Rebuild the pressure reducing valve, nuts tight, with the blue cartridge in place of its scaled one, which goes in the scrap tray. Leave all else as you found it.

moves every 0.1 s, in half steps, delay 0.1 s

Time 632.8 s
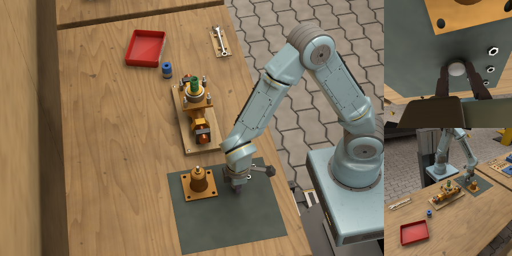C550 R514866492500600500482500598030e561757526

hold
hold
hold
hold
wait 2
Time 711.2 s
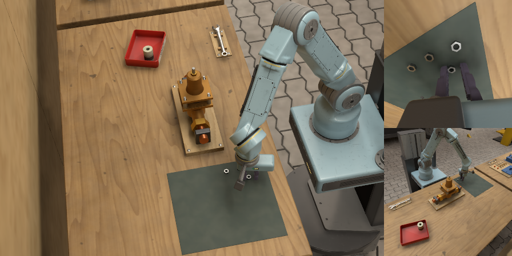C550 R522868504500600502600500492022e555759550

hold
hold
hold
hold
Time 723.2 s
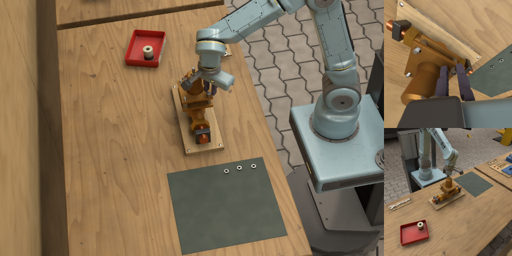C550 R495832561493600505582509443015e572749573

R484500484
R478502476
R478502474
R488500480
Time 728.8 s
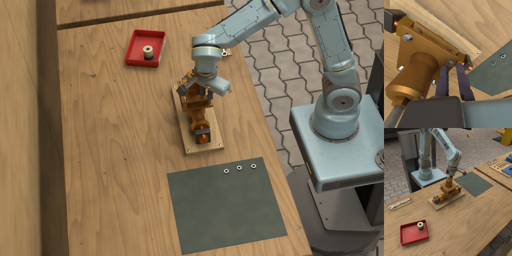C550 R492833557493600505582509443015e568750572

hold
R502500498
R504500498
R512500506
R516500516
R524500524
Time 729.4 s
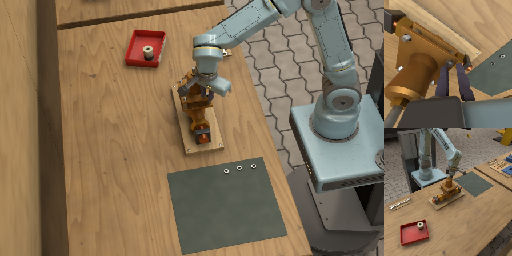C550 R493833557492600505582509443015e570750572

R524500526
R514500520
R498500510
R484500494
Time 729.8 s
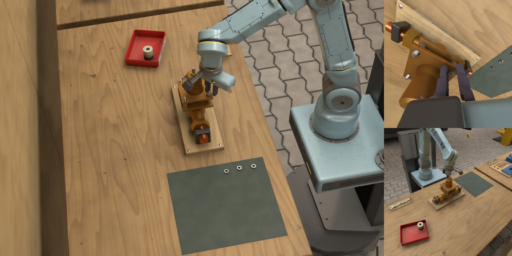C550 R496833562492600505582509443015e573749573

R480500480
R476500472
R476502472
R490500484
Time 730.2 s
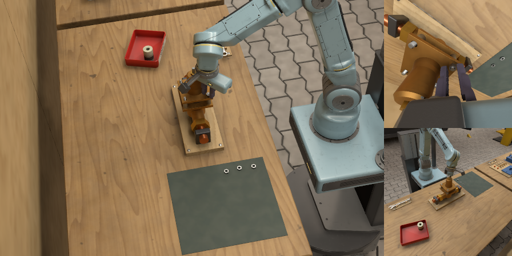C550 R492833558493600505582508443016e568751572

R502500496
R506500502
hold
R500500500
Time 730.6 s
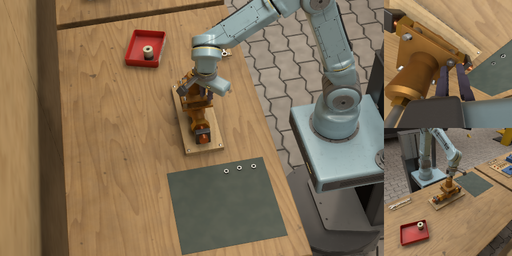C550 R492833557493600505582509443015e568750572

hold
R500500500500500500503
hold
R498500502498496500500
R504500508496478494500
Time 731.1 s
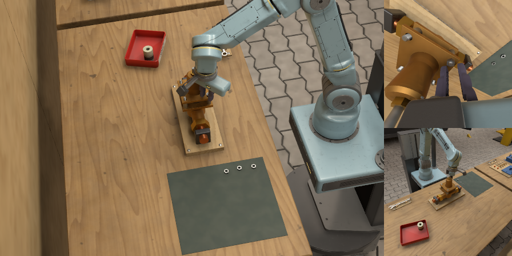C550 R492833557493600505582509443018e568750572

R510500514496454488500
R508500508502426490500
R502502498508406494500
R500500492516398498500
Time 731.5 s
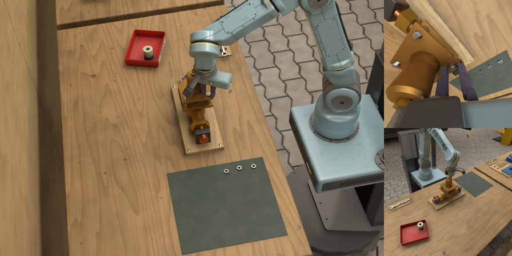C550 R493833559497600503596503474018e568751574

R500498492520396500500
R504498492514398500500e512496506
R504500494506402500500
R506500498502402498500
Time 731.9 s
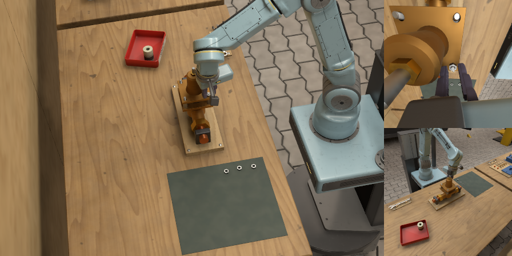C550 R494833557491599511582501557018e570750575

R508500498502404498490
R506500502500432500500
R502500502500474500500
R500500502500524500500
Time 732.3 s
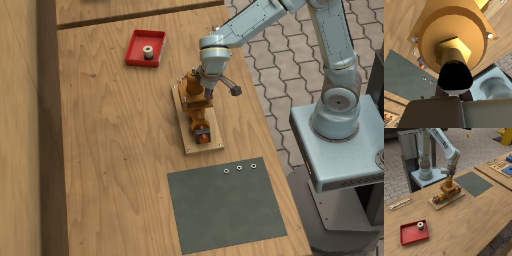C550 R495833557487599505538500593013e572749576

R498500504500568500500
R498500504498590502500
R498500504498598502492
R498500504496600500500
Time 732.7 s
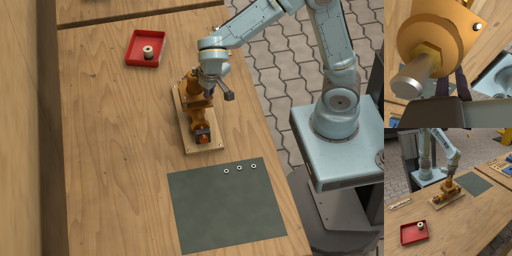C550 R494833557490599510578501563012e570750574

R498500504486604498500
R500502504478606500500e492502510
R500502504482606502500
R500502504490604504500
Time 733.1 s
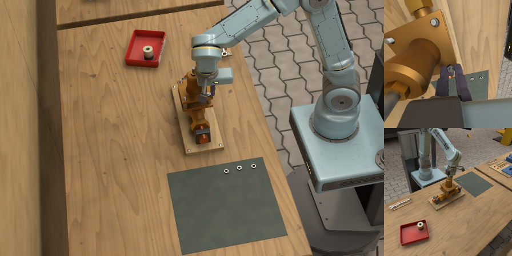C550 R494833558498600504599503487012e568750574

R502502504496604504500
R502502502498602502500
R502502502498600502500
R502502500498598504500
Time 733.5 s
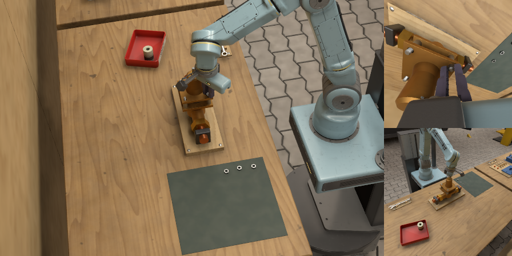C550 R494833559498600502562503421012e569750572

R500502500498568502500
R500502498498528502500
hold
R500502498500502500500
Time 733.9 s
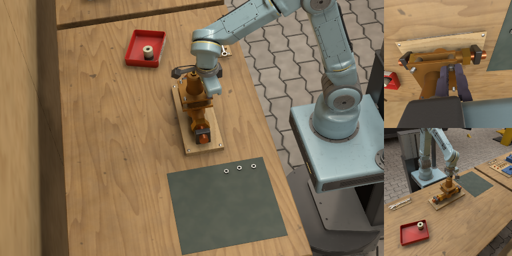C550 R495833560498600501527502404012e570750571

hold
hold
R500502500500500500510
R498502502500494500506
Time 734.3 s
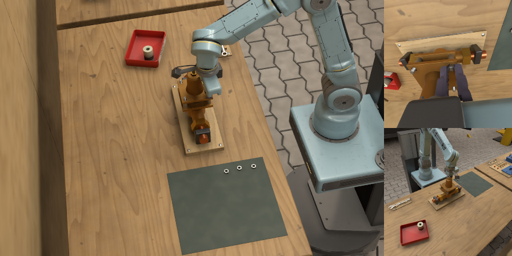C550 R495833560498600501527502404012e569750571

R496502502502462500500
R494502500502426500500
R494502500502410500500
R494502500502406498500e492504514
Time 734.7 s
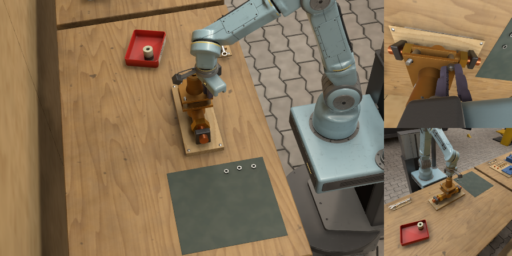C550 R494833559497600501565503424013e569750572

R496502498502404498500
R500500494502412500490
R502498494502446500500
R502500498500490500500
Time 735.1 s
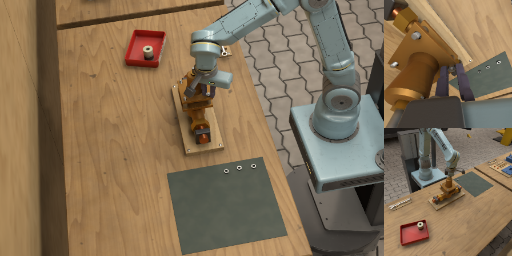C550 R494833558497600502596503474014e568751574

R502500500500540500500
R502500502500574500500
R502500502498556500500
R502500500498522500500
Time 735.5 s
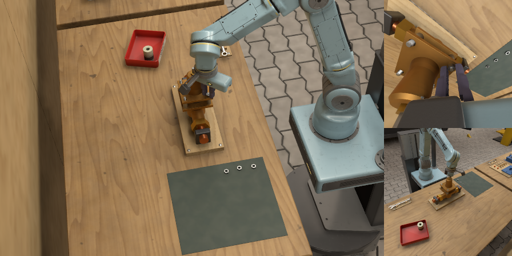C550 R494833559498600502581503442013e568750573

hold
hold
R502500500500500500510
R502500500500500500507
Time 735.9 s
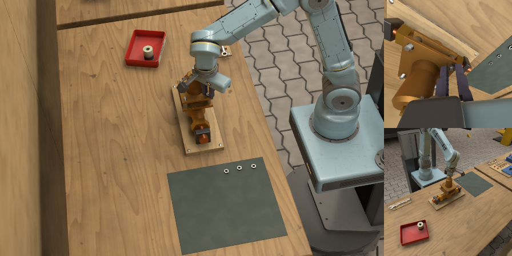C550 R494833559498600501580502440013e568750573

hold
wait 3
R500498500
R500494502500500500500
R502478498500496500500
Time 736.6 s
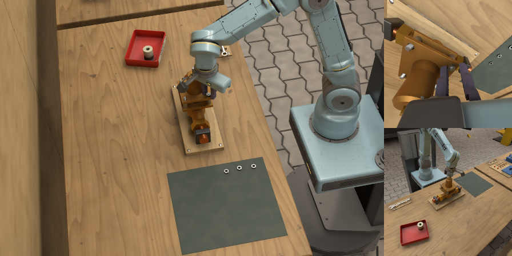C550 R494833559498600501580503440020e569750573

R506462492500486500500
R518460474500460500500
R530470458500432500500
R538492446500414498500
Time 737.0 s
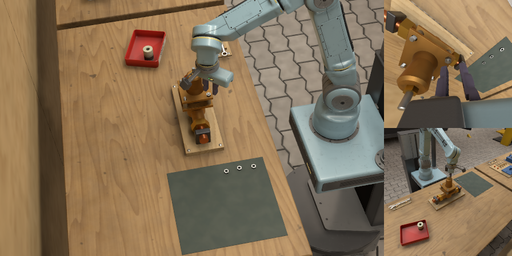C550 R497826555497600501591503459020e574749572

R544514440500404498500
R544530438500400498500
R544536438500400500500
R544542436502400500500
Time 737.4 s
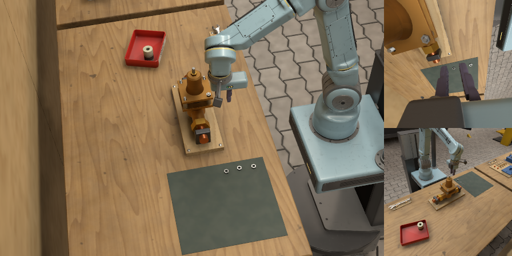C550 R505828544498600500598502521020e577748570

R546544438502402500500e494502496
R546544440500402498500
R544544440500400498500
R544548436502400500500
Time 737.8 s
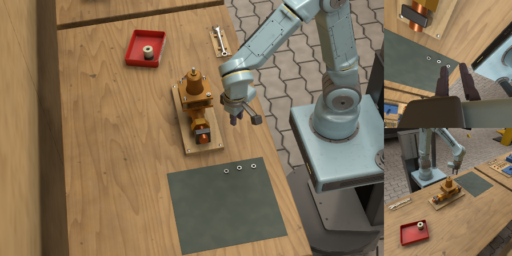C550 R516839529498600500548501588020e575748568

R544556438502400500500
R542566442500408500500
R538574448500416500500
R526568466500444500500
